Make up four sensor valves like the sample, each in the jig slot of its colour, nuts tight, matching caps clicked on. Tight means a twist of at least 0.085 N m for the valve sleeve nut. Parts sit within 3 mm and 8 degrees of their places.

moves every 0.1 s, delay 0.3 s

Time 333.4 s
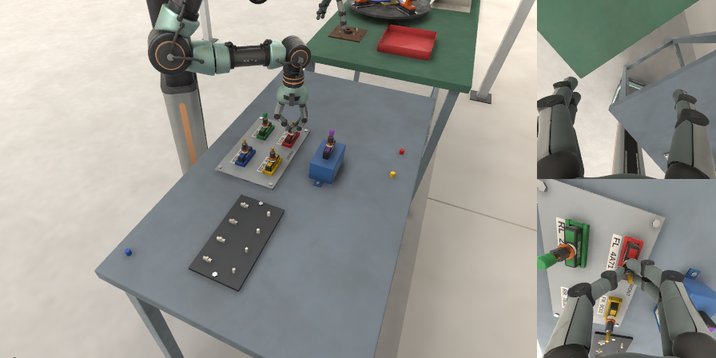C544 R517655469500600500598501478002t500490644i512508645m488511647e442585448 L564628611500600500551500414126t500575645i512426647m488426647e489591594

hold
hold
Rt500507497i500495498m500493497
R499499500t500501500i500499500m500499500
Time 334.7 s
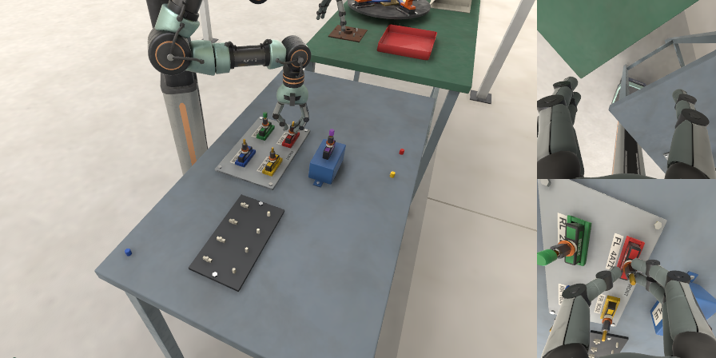C544 R517655469499600500600501494017t500483645i512517646m488518647e442585448 L564628611500600500551500414126t500575645i512426647m488426647e489591594

Ri500498500
R499494500t500499501
R499487500
R502480499t500499500
R507474498
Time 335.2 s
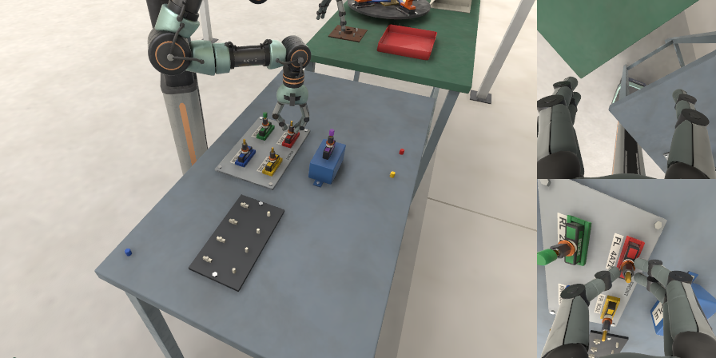C544 R517654469499600500600501494019t500482645i512518647m488518647e442585448 L564628611500600500551500414126t500575645i512426647m488426647e489591594

R519477497500499500500
R535489494500498500500
R550501491500498500500
R559509490
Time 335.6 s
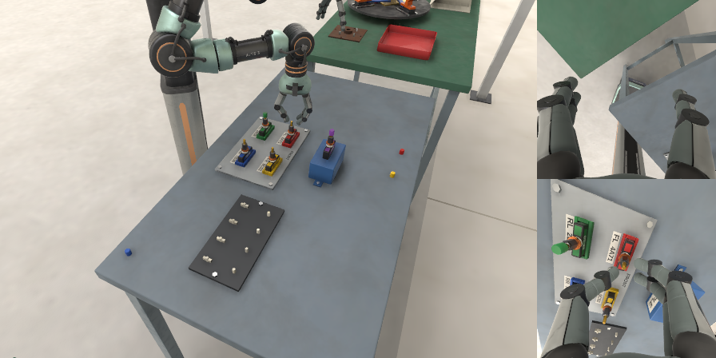C544 R520646469500600500600500494020t500481645i512518647m488518647e443585445 L564628611500600500551500414126t500575645i512426647m488426647e489591594

R563511490500501500500
R563511490500503499500
R560510490500505499500
R562510489500507499500
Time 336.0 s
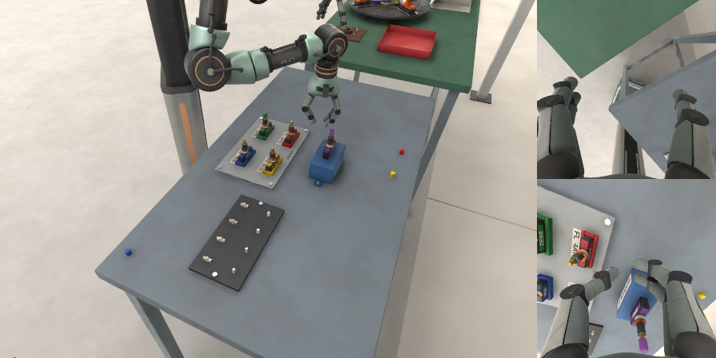C544 R543647465499600500600501496020t500481645i512518647m488518647e464591439 L564628611500600500551500414126t500575645i512426647m488426647e489591594

R561511490500508499500
R562511490500508499500
R560510491500509499500
R555509492500509499500
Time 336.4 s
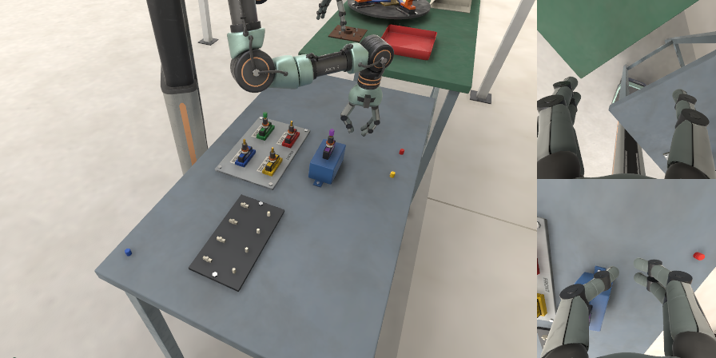C544 R571652461499600500599501487020t500481645i512518647m488518647e490594442 L564628611500600500551500414126t500575645i512426647m488426647e489591594

R545508493499508499500
R529505495499505499500
R514502498500503498500
R504500499
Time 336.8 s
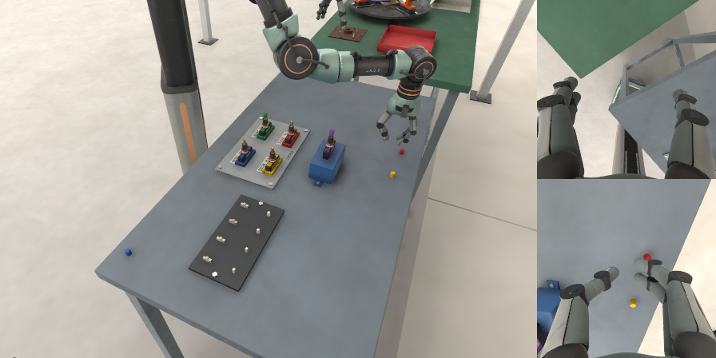C544 R599658456499600501596501473020t500481645i512518647m488518647e520587451 L564628611500600500551500414126t500575645i512426647m488426647e489591594

hold
R498499500499500500500
hold
hold
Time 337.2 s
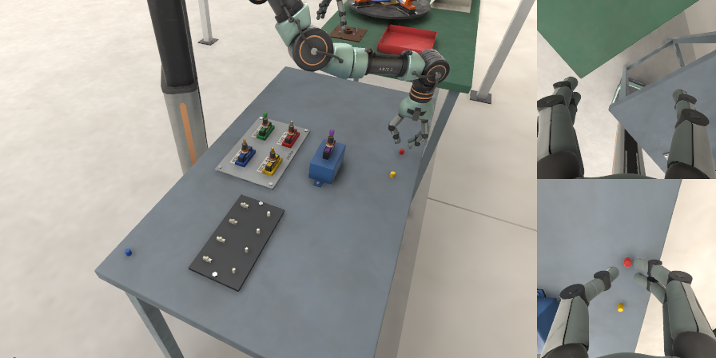C544 R603659456500600501595500470020t500481645i512518647m488518647e524585452 L564628611500600500551500414126t500575645i512426647m488426647e489591594

hold
hold
hold
hold
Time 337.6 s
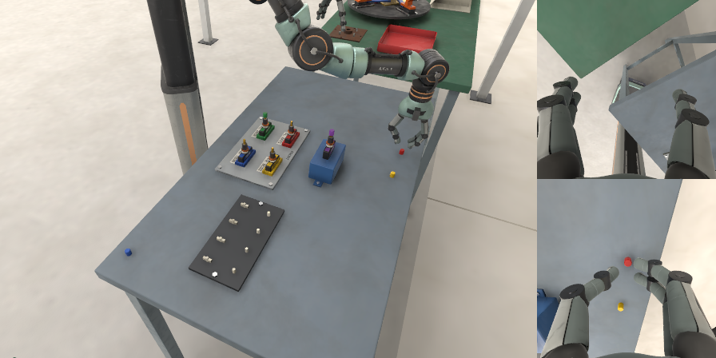C544 R603659456500600500595500470020t500481645i512518647m488518647e524585452 L564628611500600500551500414126t500575645i512426647m488426647e489591594

hold
hold
R499498501
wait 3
R499504498
R499510496
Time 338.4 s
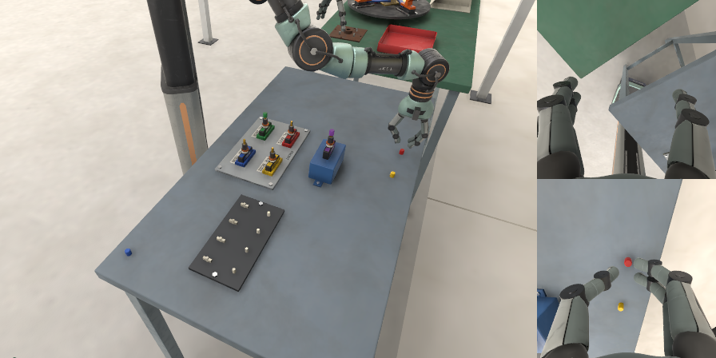C544 R603658456500600500595500470020t500481645i512518647m488518647e524585452 L564628611500600500551500414126t500575645i512426647m488426647e489591594

R499514495
R499515496t500504500i500496500m500496500
R499512498t500505500i500495500m500495500
R499508500i500495500m500495500
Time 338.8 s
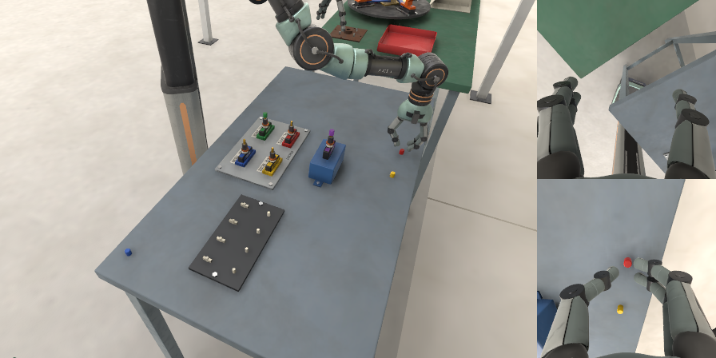C544 R603662455500600500595500470020t500481645i512518647m488518647e525585452 L564628611500600500551500414126t500575645i512426647m488426647e489591594

R498504501t500505500i500495500m500495500
Rt500505500i500495500m500495500
Rt500502500i500495500m500495500
Rt500499500i500500499m500495500
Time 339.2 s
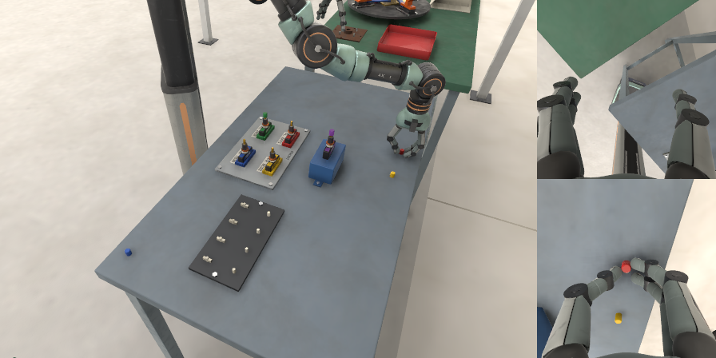C544 R603667454500600500595500470011t500485645i512513647m488513647e527584453 L564628611500600500551500414126t500575645i512426647m488426647e489591594

R498499499i500500499m500495500
R497492500t500506498i500494498m500497499
R493484501500499499500t500515494i500488496m500493496
R478481503500496499500t500521490i500483493m500488493
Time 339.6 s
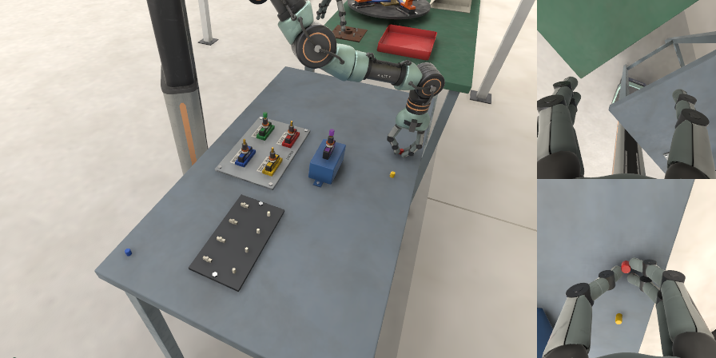C544 R603667454500600500595500470006t500486646i512512647m488508647e526584453 L564628611500600500551500414126t500575645i512426647m488426647e489591594

R463482505500494499500t500520489i500481491m500488493
R451483508500493499500t500517491i500478490m500492496
R444485509500493499500t500516492
R439486510500492499500
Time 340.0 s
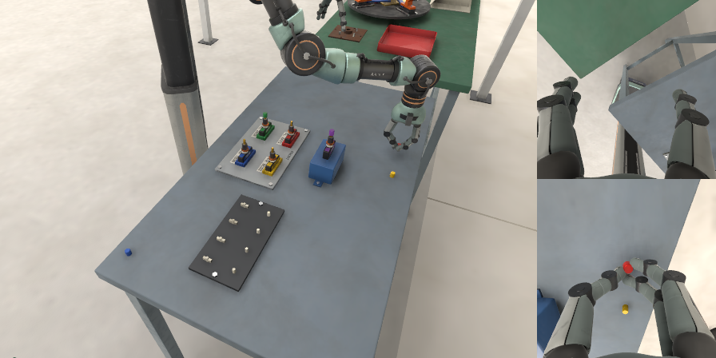C544 R594660455501600500597499475000t500492644i512513648m488499643e514590449 L564628611500600500551500414126t500575645i512426647m488426647e489591594

R436486511500492499500
R433485511500492499500
R432484510500493499500
R432485510500494499500
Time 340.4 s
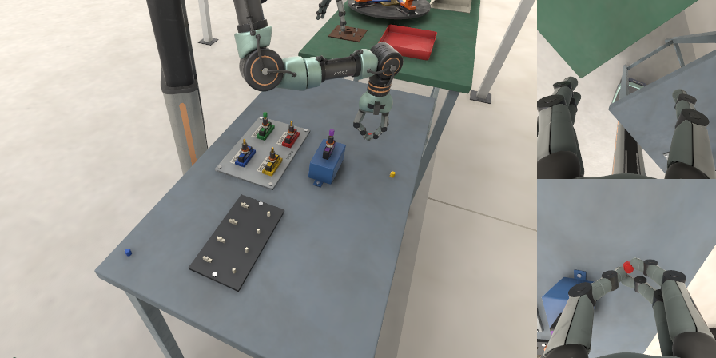C544 R569654460504600500599496486000t500492644i512513648m488499643e489594441 L564628611500600500551500414126t500575645i512426647m488426647e489591594

R432485511500496499500
R435485511500499499500
R441486510500501499500
R452489508500502499500
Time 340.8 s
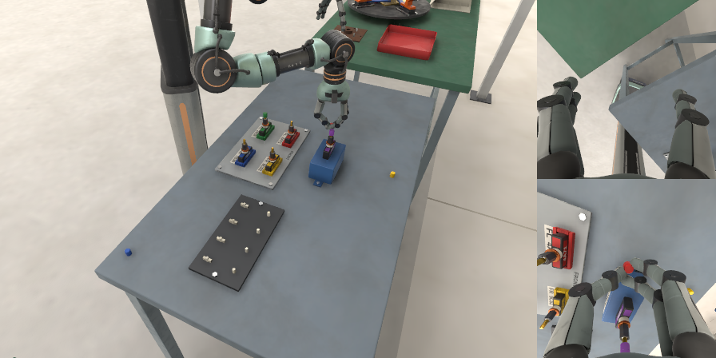C544 R539647464507600500600493495000t500492644i512513648m488499643e461589436 L564628611500600500551500414126t500575645i512426647m488426647e489591594

R469493505500503500500t500515492i500477489
R483496503
R494499501
hold
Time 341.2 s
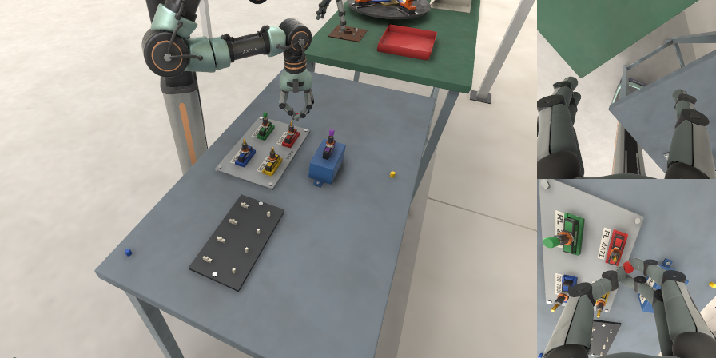C544 R520643467508600500599492493000t500492644i512513648m488499643e442582440 L564628611500600500551500414126t500575645i512426647m488426647e489591594

hold
hold
hold
R499499500500500499500
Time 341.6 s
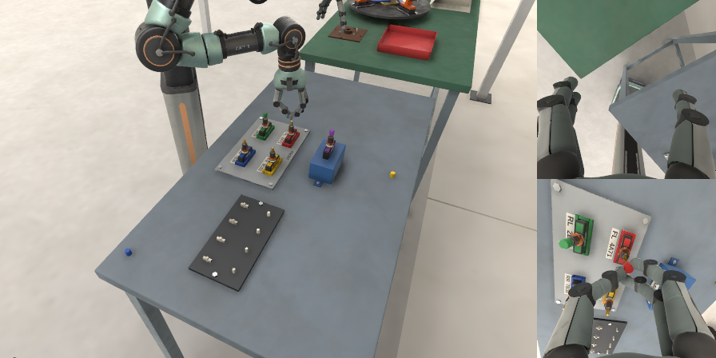C544 R517642468508600500599492492000t500492644i512513648m488499643e438580442 L564628611500600500551500414126t500575645i512426647m488426647e489591594

R499501500502500498500
R498503500504500497500
R497505500504500496500
R497505500504500495500
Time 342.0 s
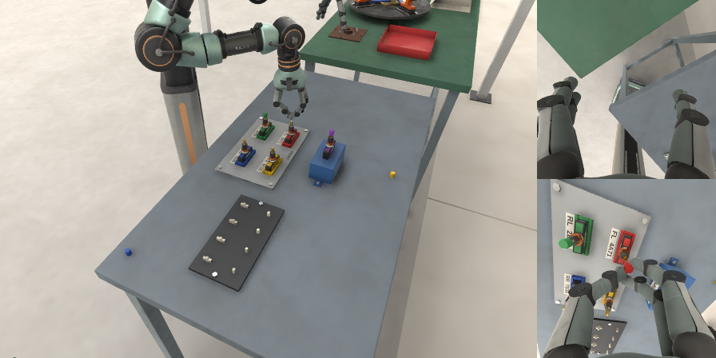C544 R518642468509600500599491492000t500492644i512513648m488499643e437580442 L564628611500600500551500414126t500575645i512426647m488426647e489591594

R497504500504500496500t500515493i500476488
R498504501503500497500
R499505500
R499505500
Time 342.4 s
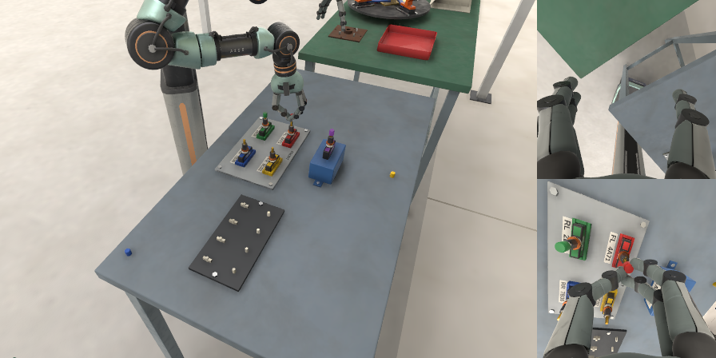C544 R517644468514599506599486491000t500492644i512513648m488499643e436576436 L564628611500600500551500414126t500575645i512426647m488426647e489591594

R499505500
R499505500
R499504500
R499504500
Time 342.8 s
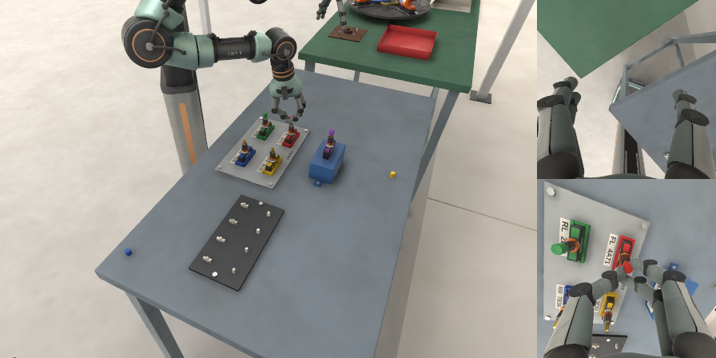C544 R517647468516598508598485491000t500491644i512513647m488499642e435574435 L564628611500600500551500414126t500575645i512426647m488426647e489591594

R499505500
R499505500
R498506500
R498507500
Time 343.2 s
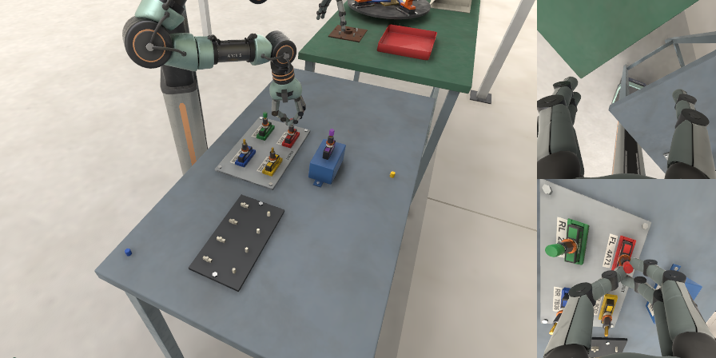C544 R517649468516598508598484491000t500492644i512513647m488499642e435575436 L564628611500600500551500414126t500575645i512426647m488426647e489591594

R500499500500500500500
hold
R499499500
hold
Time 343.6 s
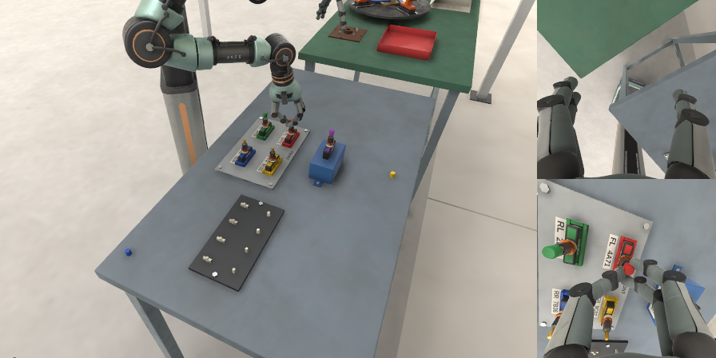C544 R517650468516598508598484491000t500492644i512512647m488499642e435575437 L564628611500600500551500414126t500575645i512426647m488426647e489591594

hold
hold
Rt500512495i500481492m500495498
Rt500505498i500492497m500498499
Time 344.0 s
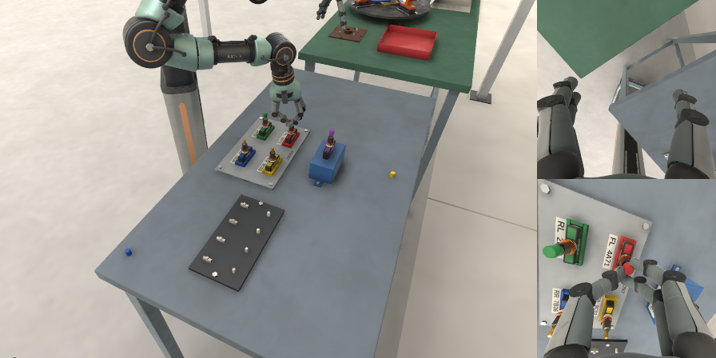C544 R517650468516598508598484491000t500492644i512512647m488499642e435575436 L564628611500600500551500414126t500575645i512426647m488426647e489591594

R499498499t500499500i500501500m500501500
Rt500498500i500502500m500502500
R499499500t500497500i500503500m500503500
Rt500496500i500503499m500504500
Rt500494500i500505499m500512502
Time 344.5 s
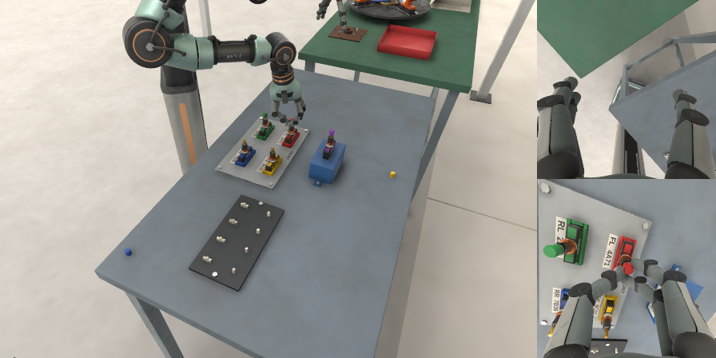C544 R517649468516598508598484491000t500490645i512515648m488500643e435575436 L564628611500600500551500414126t500575645i512426647m488426647e489591594

Rt500495500i500504499m500513503
Rt500496501i500502500m500512503
Ri500499500
Ri500498500m500504501
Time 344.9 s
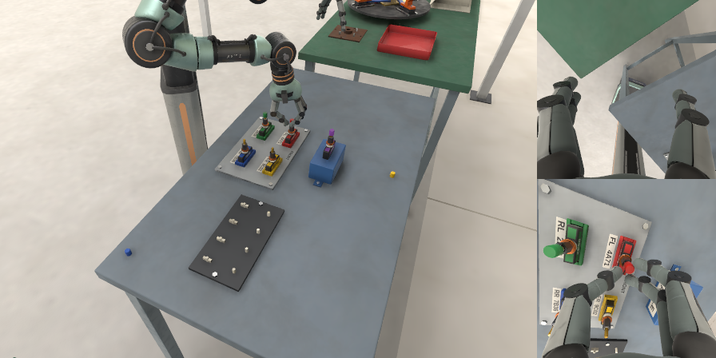C544 R517649468517598508598484491013t500484645i512519647m488509644e435575436 L564628611500600500551500414126t500575645i512426647m488426647e489591594

Rt500499500
R499498500t500499500m500502501
R499491500m500502500
R501484498
R510482493500497501500
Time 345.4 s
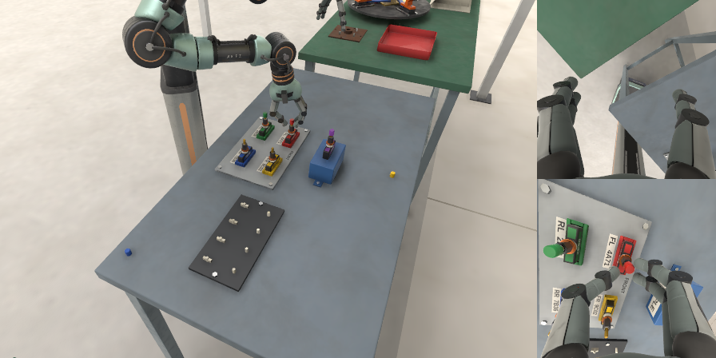C544 R517649468516598508598484491018t500482646i512518647m488516646e435575436 L564628611500600500551500414126t500575645i512426647m488426647e489591594

R522485488500495502500
R538492479499494503500
R551499471498495504500
R559501466498499504500i500501500
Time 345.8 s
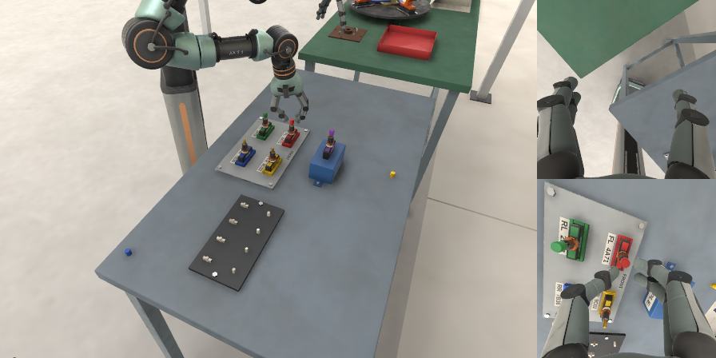C544 R519644467516598508599485493019t500481646i512518647m488518646e438574429 L564628611500600500551500414126t500575645i512426647m488426647e489591594

R558501467498504504500
R558504468498508503500
R557510469498511503500
R557517468498514503500
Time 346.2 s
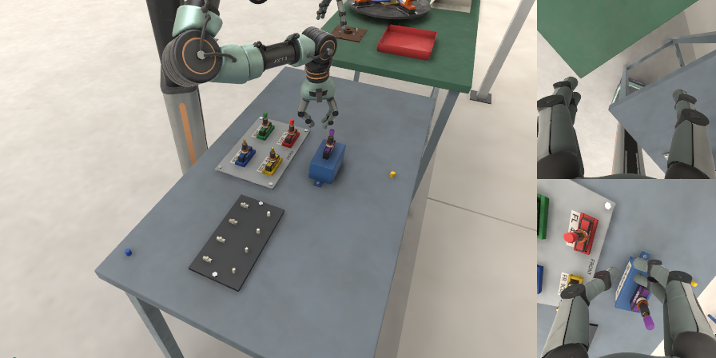C544 R543643453509599506600491498020t500481646i512518647m488518646e472574410 L564628610500600500551500414126t500575645i512426647m488426647e489591594

R555523469498515503500
R552525471498516503500
R547523475498516503500
R534517482498512502500
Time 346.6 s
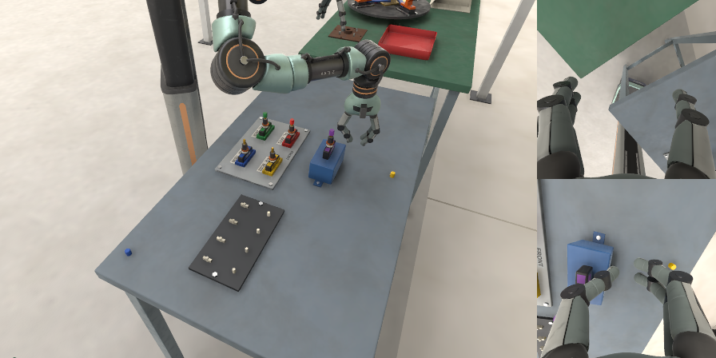C544 R565647441505600503598496483020t500481646i512518647m488518646e487580415 L564627611500600500551500414126t500575645i512426647m488426647e489591594

R521510489499508501500
R509505494
R501501499499501499500
R499499500
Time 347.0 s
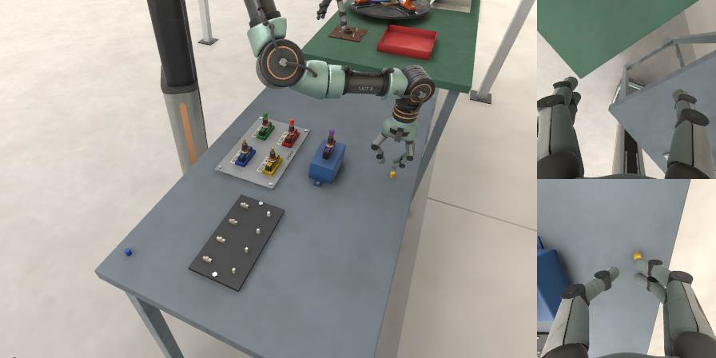C544 R586657430500600501592501462020t500481646i512518647m488518646e507584428 L564628611500600500551500414126t500575645i512426647m488426647e489591594

hold
hold
hold
hold
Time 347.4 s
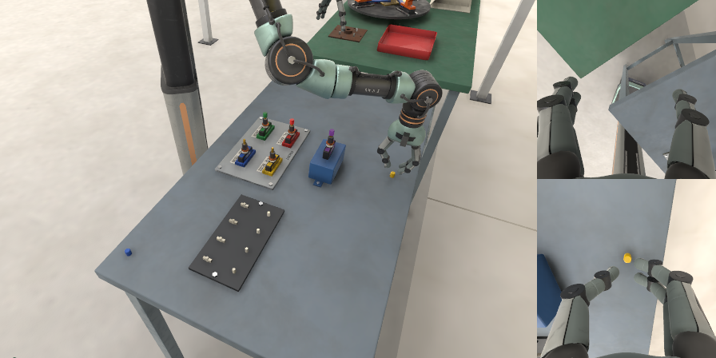C544 R588659428500600501591501459020t500481646i512518647m488518646e511584430 L564627610500600500551500414126t500575645i512426647m488426647e489591594

R499504501
R499509501
R499512501
R499514502t500505500i500496500m500497500
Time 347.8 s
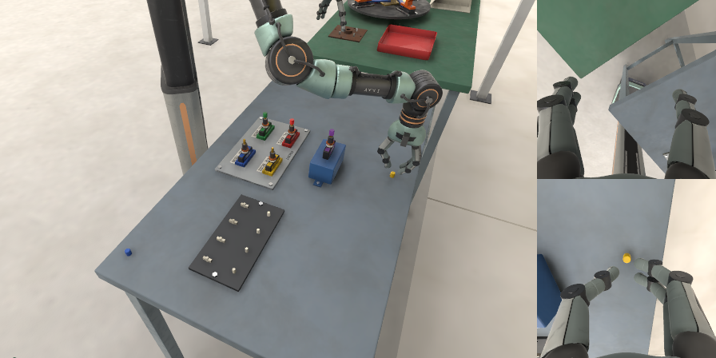C544 R589659428500600501591500459020t500481646i512518647m488518646e511584430 L564628611500600500551500414126t500575645i512426647m488426647e489591594

R499513502i500495500m500496500
R499508500t500505500i500495500m500496500
R499504500t500505500i500495500m500496500
Rt500505500i500495500m500496500
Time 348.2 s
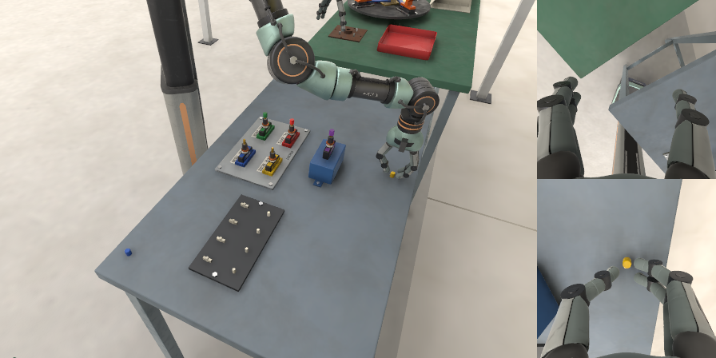C544 R589665429500600501591501459016t500483646i512517647m488517646e512585433 L564628611500600500551500414126t500575645i512426647m488426647e489591594

Rt500501500i500499500m500496500
Rm500496500
R499498501i500500499m500496500
R499490501m500496500
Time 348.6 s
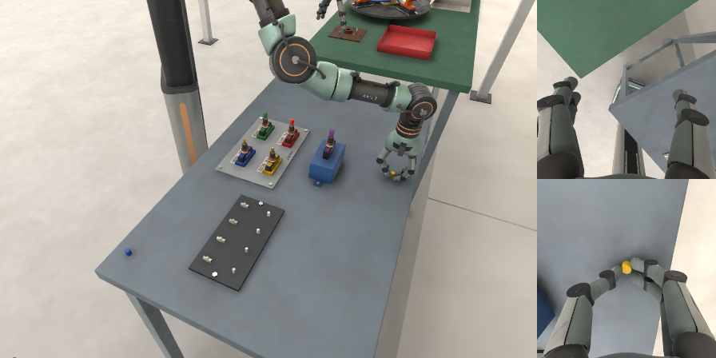C544 R589667429500600501591500459007t500488646i512513647m488512646e513585433 L564628611500600500551500414126t500575645i512426647m488426647e489591594

R499481500m500495500
R499476500499500500500t500502499i500498499m500500499
R498478500t500510496i500493498m500496498
R498486500t500517492i500487495m500491495
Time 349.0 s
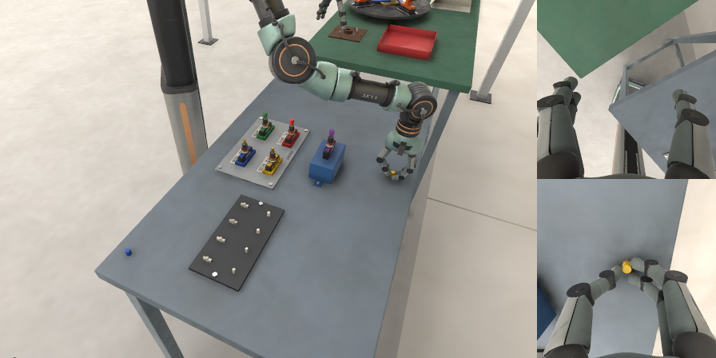C544 R589666429500600501591500459007t500487646i512514647m488508646e512585433 L564628611500600500551500414126t500575645i512426647m488426647e489591594

Rt500520489i500482492m500487493
Rt500517491i500481491m500490495
Rt500515492i500479491
B500500499
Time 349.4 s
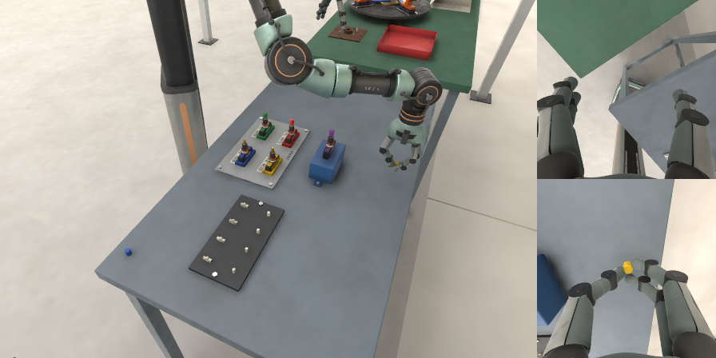C544 R589657429500600500591500459000t500492644i512514647m488503644e510584429 L564627611500600500551500414126t500575645i512426647m488426647e489591594

B496501493
B488504482
B480507469
R495497500500500499500 B473510457
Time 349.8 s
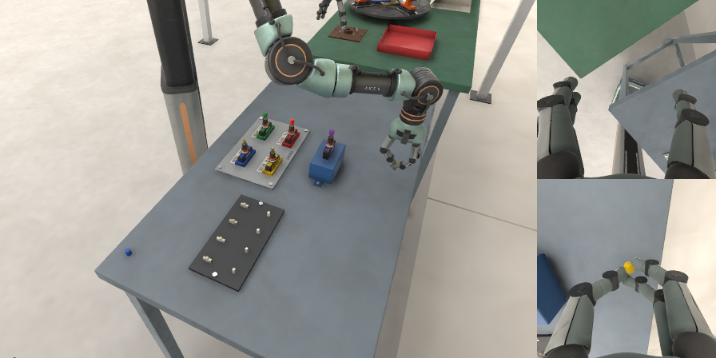C544 R588657428500600500591500458000t500493643i512514647m488500643e509584429 L564628610500600500550500414126t500575645i512426647m488426647e489591594

B466513447
B461516439
B456518430
Rt500514493i500478490 B455518427
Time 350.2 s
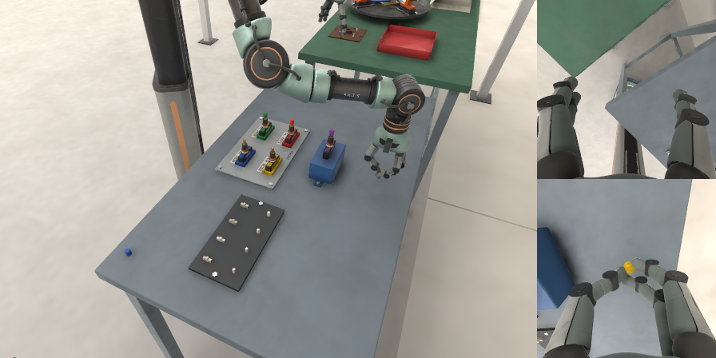C544 R572658418499600500587500451000t500493643i512514647m488500643e493584426 L564628601500600500543500410126t500575645i512426647m488426647e487591592

R500498502 B454519425
B454519425
B457518429
B460516434
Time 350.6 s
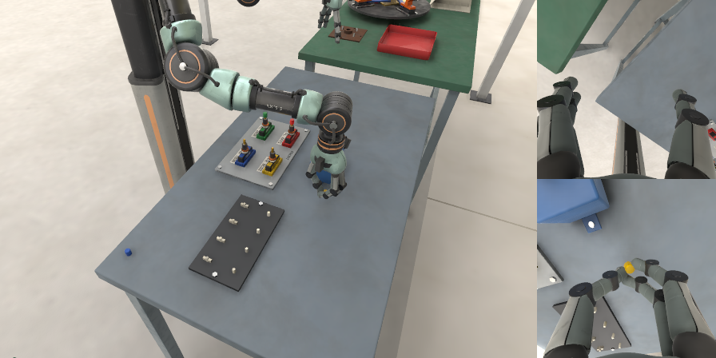C544 R523657399500600500573500432000t500493644i512514647m488500643e443584425 L557627579500600500521500402126t500575645i512426647m488426647e480591587

B463515440
B469512450
B475510459
B483506473
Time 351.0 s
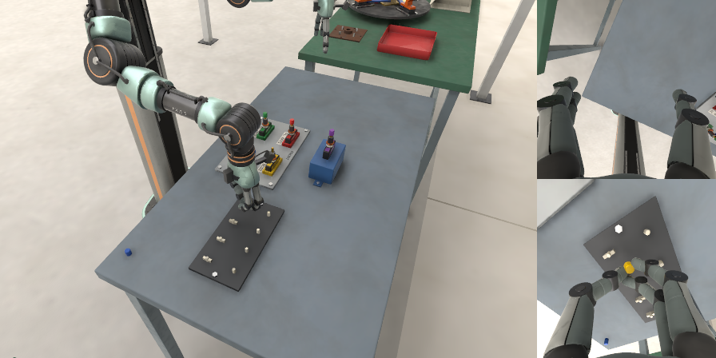C544 R476657391500600500557500418000t500493644i512514647m488500643e405584433 L547627560500600500500500400126t500575645i512426647m488426647e474591584

B490503485
hold
hold
Rt500513494i500477489
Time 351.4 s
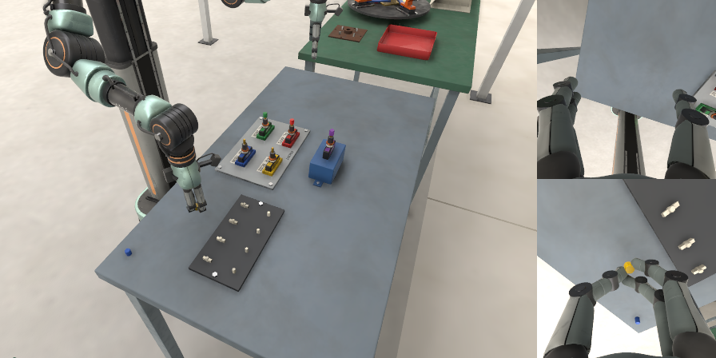C544 R451657391500600500548500412000t500493644i512514647m488500643e389584439 L540627552501600500489500401126t500575645i512426647m488426647e471591583

hold
hold
hold
hold
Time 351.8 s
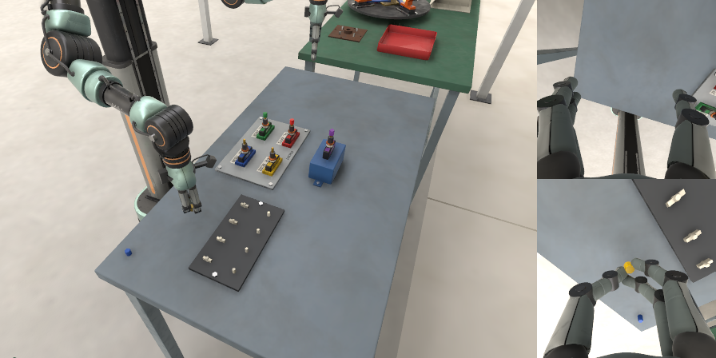C544 R452658391500600500548500412000t500493644i512514647m488500642e389584439 L541628551500600500489500401126t500575645i512426647m488426647e471591583

hold
hold
hold
R504497506500499500500
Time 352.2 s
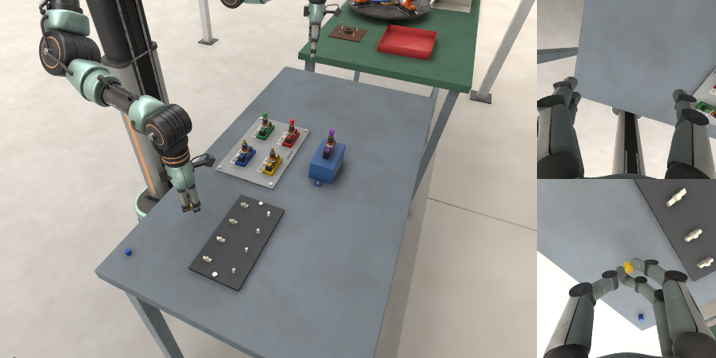C544 R451657391500600500548500412000t500492644i512514647m488499642e389584439 L540627551500600500489500401126t500575645i512426647m488426647e471591583

R511495512499497500500
R522492522499495499500
R532489530499493499500
R540487537498492499500
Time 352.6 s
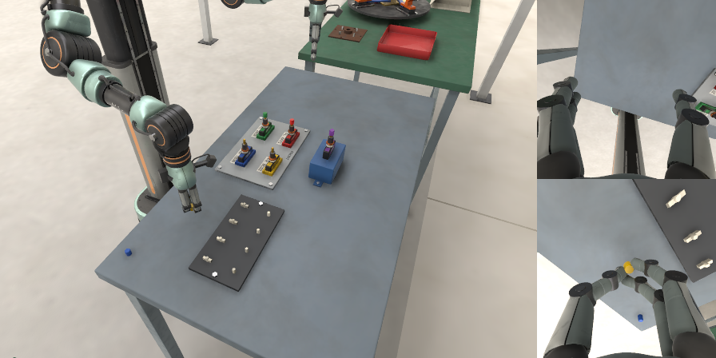C544 R452657392500600500548500412000t500492644i512514647m488499642e389584439 L541628551500600500489500401126t500575645i512426647m488426647e471591583

R544486541498492499500
R545485542498493499500
R544485542498494499500
R544485541498494499500
